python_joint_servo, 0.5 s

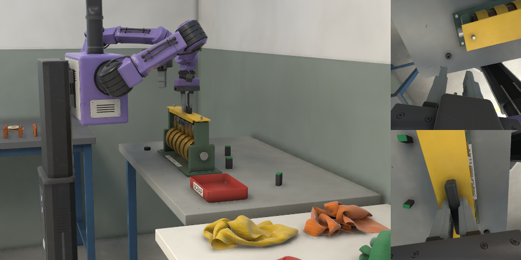R joints 123 16 68 103 -36 -87 15, 419 10 1046, 0 0 -100, -100 7 0, 15. L joints 154 61 44 123 -27 -107 54, 396 253 1122, 0 0 -100, -48 -88 0, 30. Torso joints 780. Base. Camera -384 -2103 1356, 36 92 -17, 93 -37 0
right.servo_j([2.140, 0.273, 1.180, 1.794, -0.623, -1.511, 0.269])
right.gripper.move(0.015)
left.servo_j([2.691, 1.068, 0.774, 2.147, -0.465, -1.860, 0.951])
left.gripper.move(0.030)
torso.move(0.780)
base.move(0.000, 0.000, 0.000)

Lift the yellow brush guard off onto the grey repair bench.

right.servo_j([2.254, 0.299, 1.241, 1.849, -0.486, -1.589, 0.331])
right.gripper.move(0.000)
